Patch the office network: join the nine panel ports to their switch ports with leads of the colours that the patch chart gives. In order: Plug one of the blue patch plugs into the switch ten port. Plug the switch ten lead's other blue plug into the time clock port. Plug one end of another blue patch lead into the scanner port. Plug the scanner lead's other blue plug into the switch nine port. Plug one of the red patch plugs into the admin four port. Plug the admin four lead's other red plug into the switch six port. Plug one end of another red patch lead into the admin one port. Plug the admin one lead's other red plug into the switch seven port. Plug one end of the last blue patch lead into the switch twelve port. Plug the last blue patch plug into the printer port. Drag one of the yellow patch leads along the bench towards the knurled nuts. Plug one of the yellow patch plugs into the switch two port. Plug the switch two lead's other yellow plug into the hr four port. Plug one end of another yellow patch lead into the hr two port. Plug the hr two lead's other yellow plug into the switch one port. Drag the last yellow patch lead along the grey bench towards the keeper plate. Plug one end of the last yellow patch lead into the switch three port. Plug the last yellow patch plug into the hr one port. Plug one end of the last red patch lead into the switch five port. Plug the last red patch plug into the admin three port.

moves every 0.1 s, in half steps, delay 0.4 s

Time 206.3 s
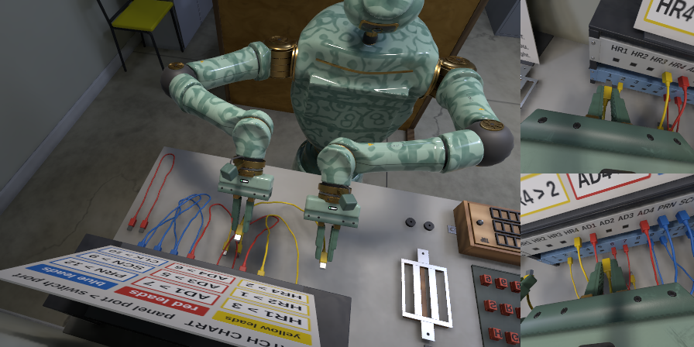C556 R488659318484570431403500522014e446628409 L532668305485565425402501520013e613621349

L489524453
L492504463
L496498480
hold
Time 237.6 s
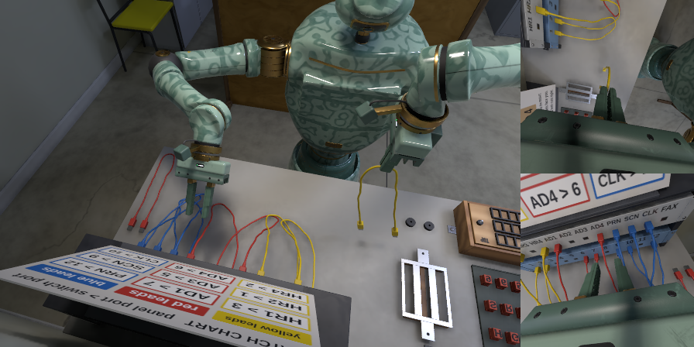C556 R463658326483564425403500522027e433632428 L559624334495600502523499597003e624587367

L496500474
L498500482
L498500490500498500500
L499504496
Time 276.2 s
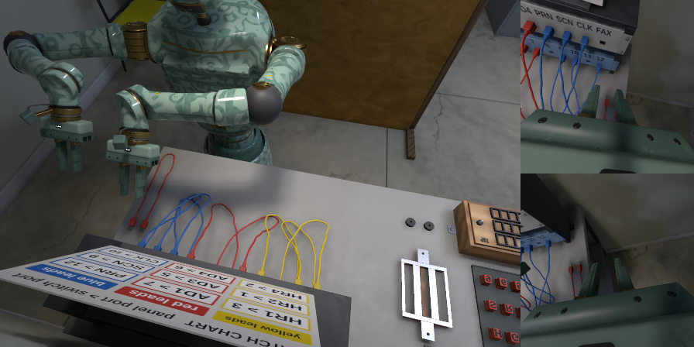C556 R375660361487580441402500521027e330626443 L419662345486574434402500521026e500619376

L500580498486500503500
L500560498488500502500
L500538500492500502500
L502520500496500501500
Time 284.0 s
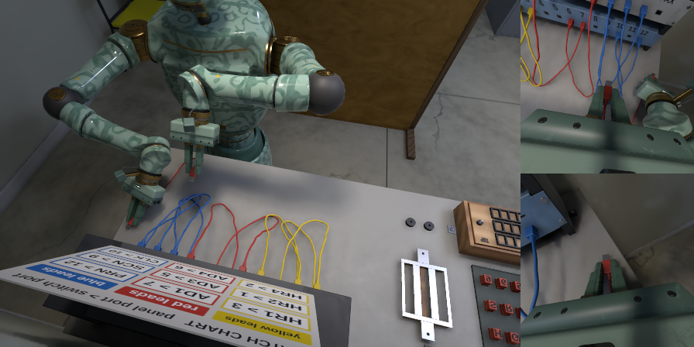C556 R405701343462564433413500550014e362644406 L455663360488582444402500522013e533612377

R506404511 L511420485496500501500
R503396505 L526430466492500502500
R500392502 L541456442488500502500
R501392504 L552478428484500503500
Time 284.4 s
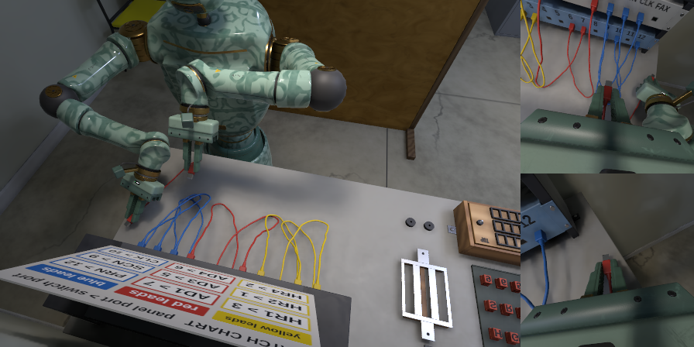C556 R406695344462564433413500550014e362642406 L455657359488582444402500522013e534610378

R503394504 L556490425484500503500
R503394504 L549496432484500503500
R501394504 L538498447488500502500
R513408501500494500500 L524498466492500502500
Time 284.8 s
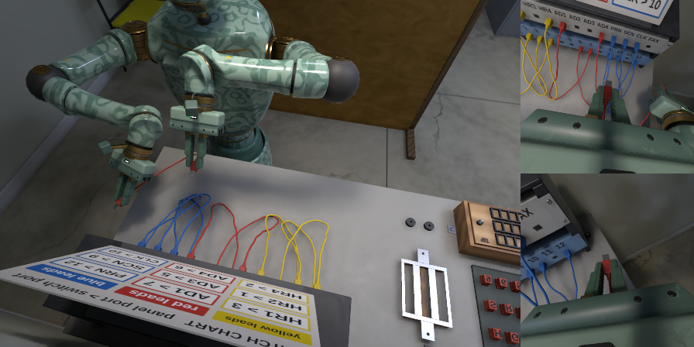C556 R407672345462564434413500550014e361629408 L462644350486578439402500522013e540607381

R535436501504484499500 L510498488
R557464498505476497500
R573486495507470496500
R573498495507470496500
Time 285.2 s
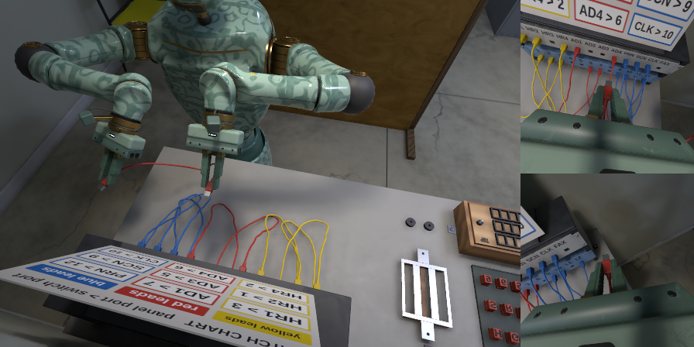C556 R407649345462564434413500550014e361615412 L471643336484572432402500522013e551616382

R561498497505474497500
R541498500504482497500
R518498500
hold
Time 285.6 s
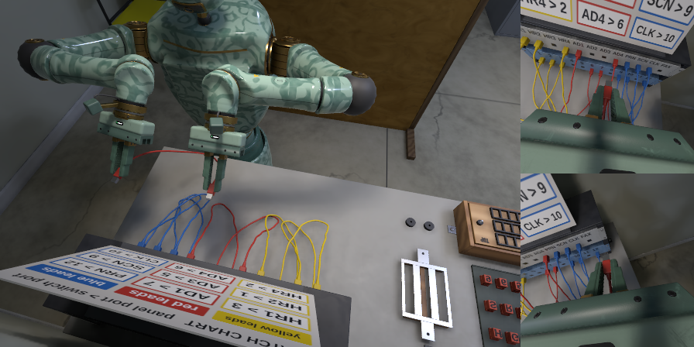C556 R421643345476569431405499532014e366612410 L472643335484571431402500522013e552617382

hold
hold
hold
hold
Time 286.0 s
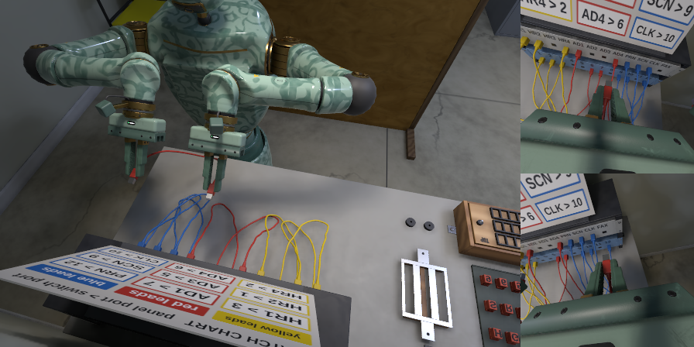C556 R428643344484571431403500522014e369614408 L472643335484571431402500522013e552617382

hold
hold
hold
hold
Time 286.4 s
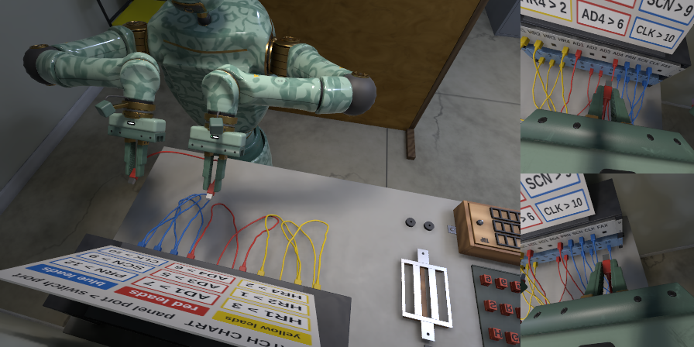C556 R428643344484571431403500522014e369614408 L472643335484571431402500522013e552617382

B500502500
B500510500
B499523500
B498535500
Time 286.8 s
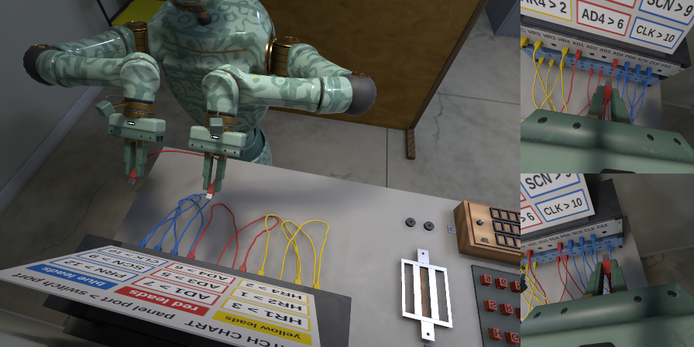C556 R428643344484571431403500522014e369614408 L472643335484571431402500522013e552617382

B498543499
B498547499
B498544499
B499538499
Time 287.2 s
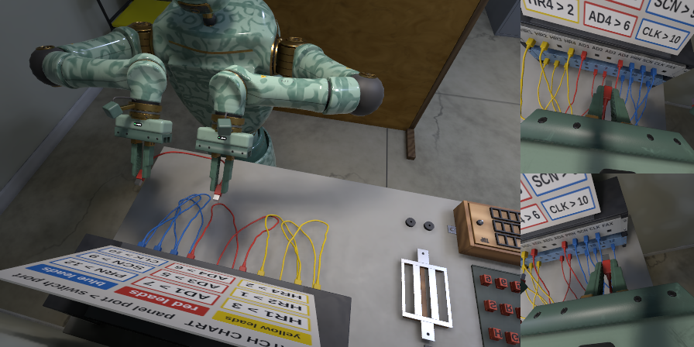C556 R434643343485571431403501522014e374614407 L478643334485571431402500522013e557617381

B499528500
R496500501 B499514500
hold
hold
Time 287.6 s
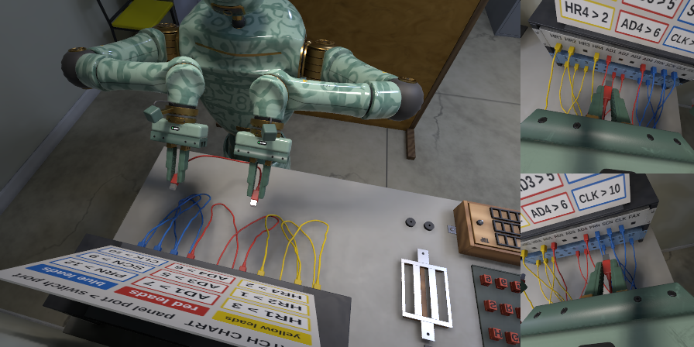C556 R454643340484571431403500523014e393614404 L498644331484571431403500523013e576617378

hold
hold
hold
hold
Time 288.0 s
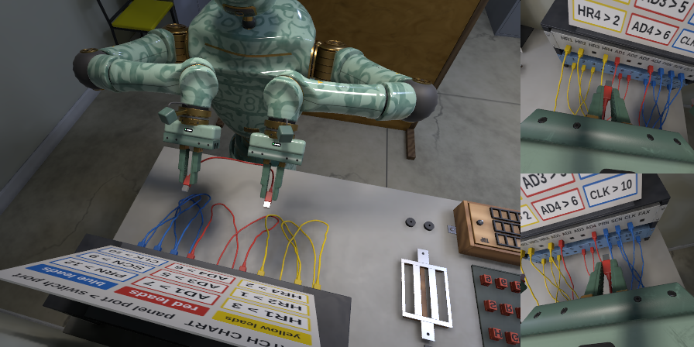C556 R459643339484571431403500523014e400614403 L503643330484571431403500523013e583617376

hold
hold
R475498489 L477498478496500501500
R450500476 L454500457492500502500
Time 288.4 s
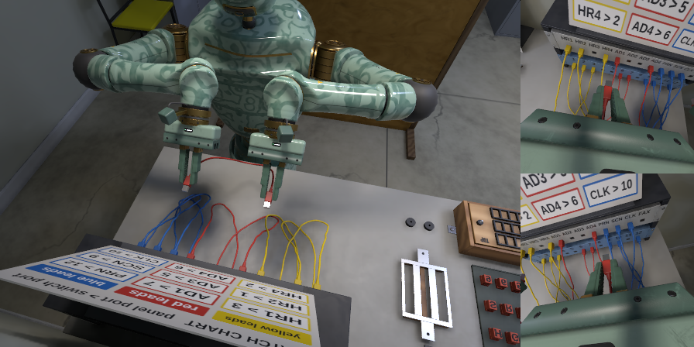C556 R459643339484571431403500523014e400614403 L503643330484571431403500523013e583617376

R431508466 L436512442490500502500
R431518464 L438528440488500503500
R448542468 L456556458490500502500
R473562477 L477584480
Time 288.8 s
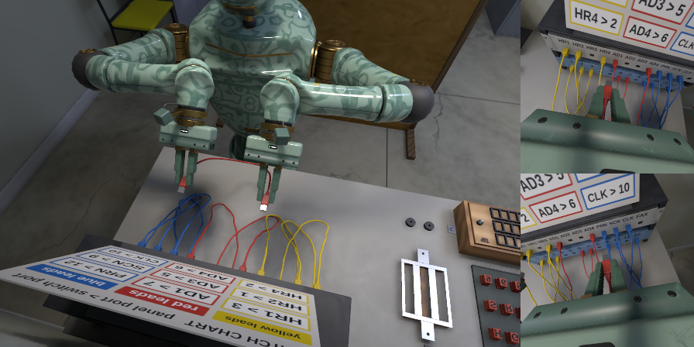C556 R455643337484571431403500523014e398615403 L500643327484570430403500522013e581617375

R489562486 L492598493497502503500
R496548493 L498602500
R500528498 L500600502
R500508502 L502600500
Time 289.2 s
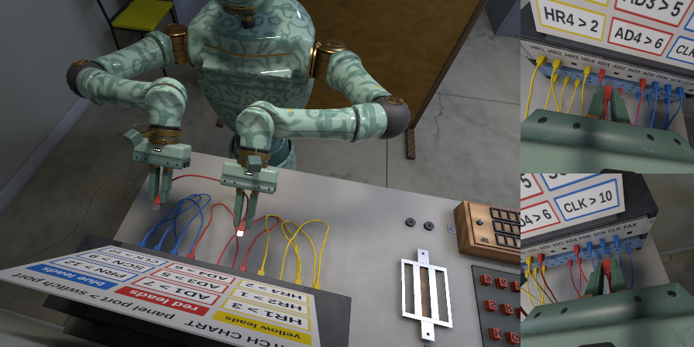C556 R442650330484571431403500523014e390623405 L488653316484565426402501522013e570623370

L506594489
L509582476
L510548459
L510514451
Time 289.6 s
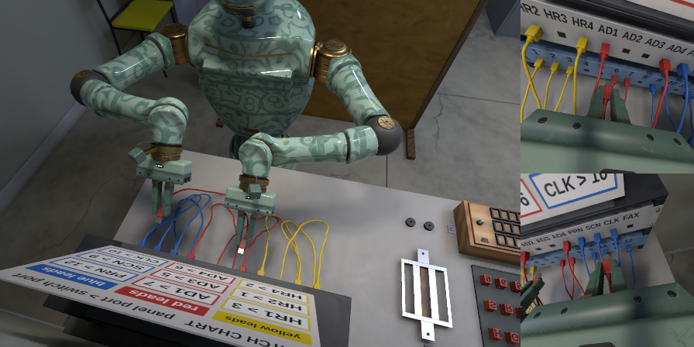C556 R442659328484571431403500523014e389630405 L488676315483564425403500522013e570636368

L507498464
L502494481
hold
hold
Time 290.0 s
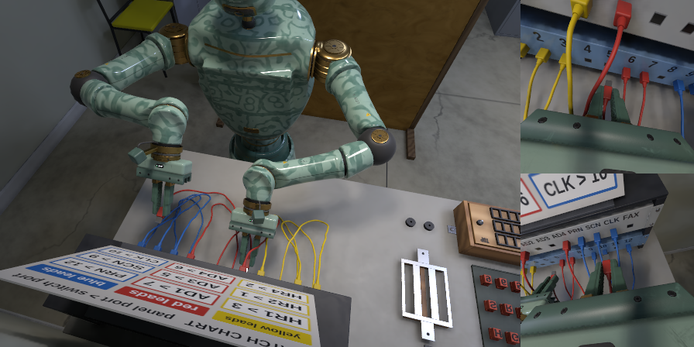C556 R442659328484571431403500523014e389630405 L490691308483565426402500522013e569646368

hold
L500498500
hold
L496498493e491492498
L495498485
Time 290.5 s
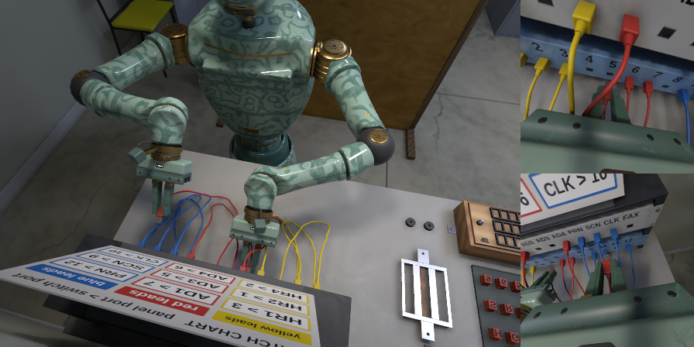C556 R442659328484571431403500523014e389630405 L490690304483564425403499522013e569646368

L494498483
L497498484
L497498486
L497498486
L496496491
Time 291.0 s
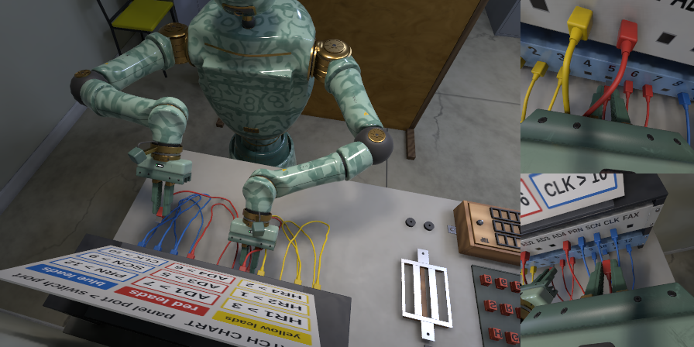C556 R442659328484571431403500523014e389630405 L489690302483564426403500522013e567645368

hold
hold
hold
L496496493
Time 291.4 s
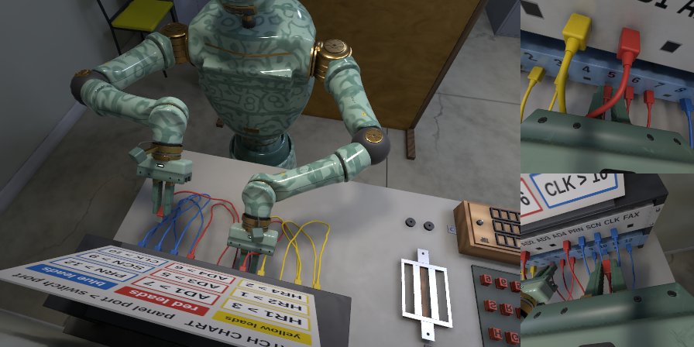C556 R442659328484571431403500523014e389630405 L489690299483565426402499522013e566645367

L495496487
L494496483
L493496479
hold
hold
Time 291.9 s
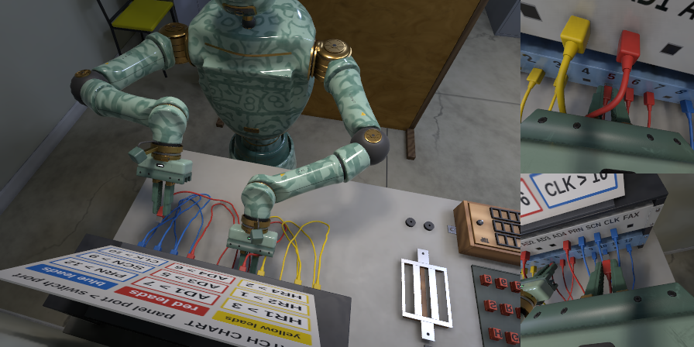C556 R442659328484571431403500523014e389630405 L489690299483565426402499522013e565645367

L499496494
L500496498
L498496500
L498496502
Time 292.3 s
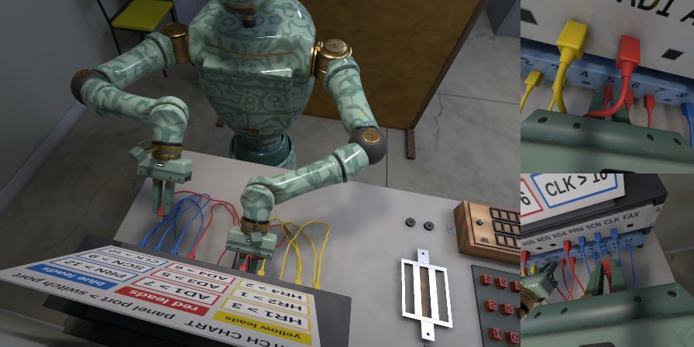C556 R442659329484571431403500523014e389630405 L488690297483565426402499522013e564645367

hold
hold
hold
L498496502500500500513
hold
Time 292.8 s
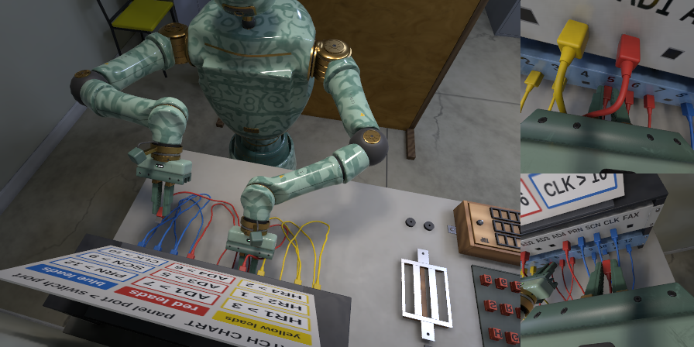C556 R442659328484571431403500523014e389630405 L488690297483565426402500522013e564645367

hold
hold
L504494518
L508482547
L505466572
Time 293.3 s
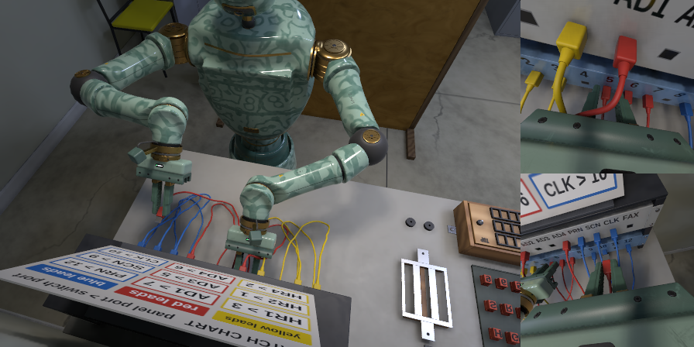C556 R441659328484571431403500523014e389630405 L488690298483565426402500522026e564645367

L496452585
L493434573
L498414547
R517500494498500500500 L518406525
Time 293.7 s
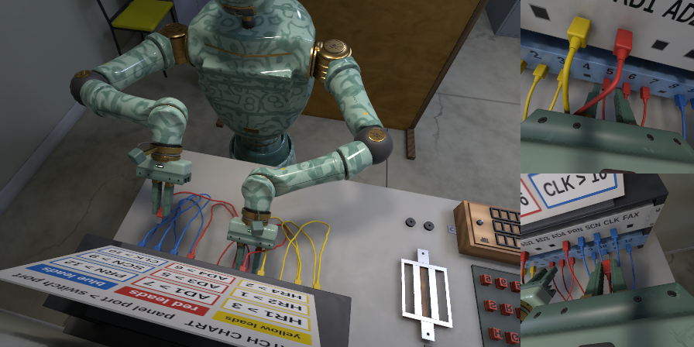C556 R442659328484571431403500523014e389630405 L489687304483565426402500522026e567644368

R545500482496500501500 L545414511
R573502470494500501500 L574436501
R590502462492500502500 L594462490
R597504457492500502500 L596480488e580496538
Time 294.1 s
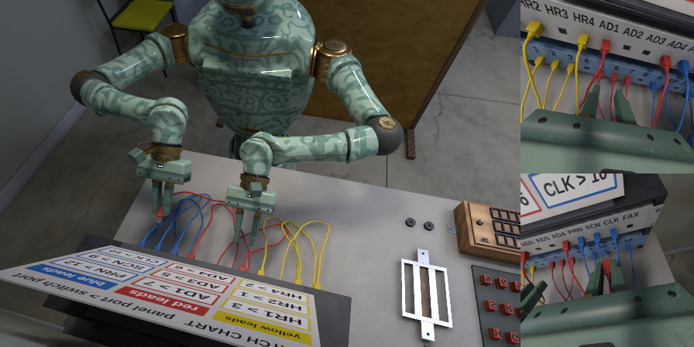C556 R442659328484571431403500523014e389630405 L489671318483564425403500522026e570637368

R594508451492500502500 L578490490
R575514449492498502500 L552494493
R541524450 L522498497
R514524458496500499500
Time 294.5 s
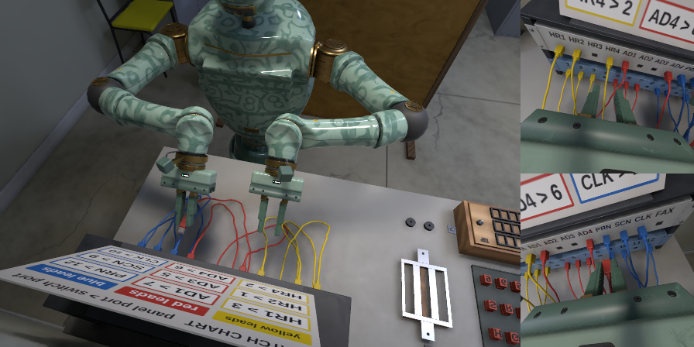C556 R458660321483568428403500523014e402630398 L505660317483565426403500522026e584631374

R501516475
R500506490
hold
hold
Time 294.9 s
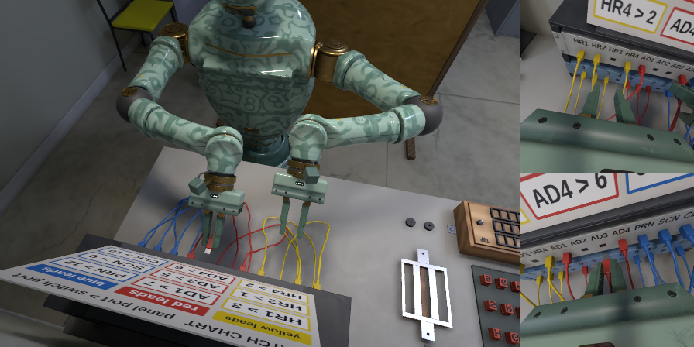C556 R471664310482565426403499523014e420633392 L515659315483565426403500522026e593631379

hold
R496500493
R497500484 L500498502
R496500482
R497498484
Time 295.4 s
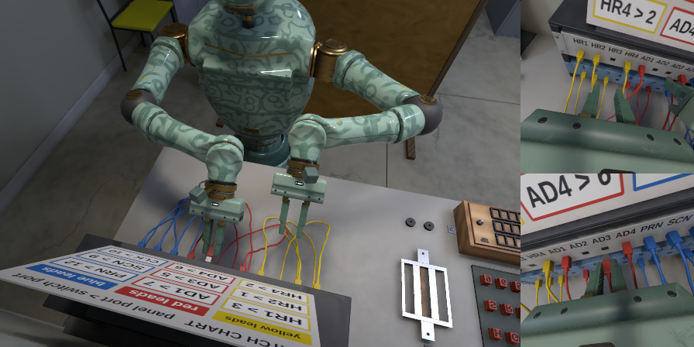C556 R472666307483564425403500523014e422635392 L515659315483565426403500522026e593631379

R497498486
R497498486
R497500488
hold
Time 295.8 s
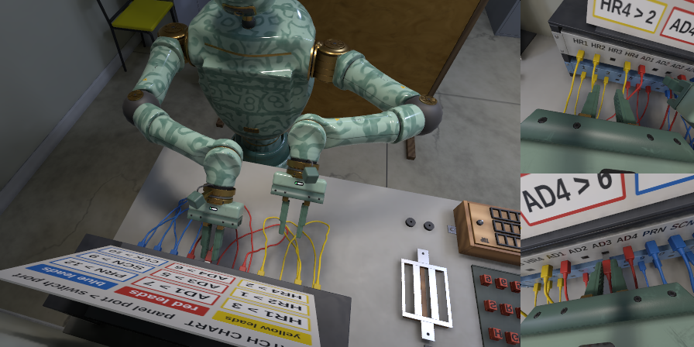C556 R471666304482564425403500523014e424636391 L515659315483565426403500522026e593631379

hold
R498500490
R497500484
R496500480
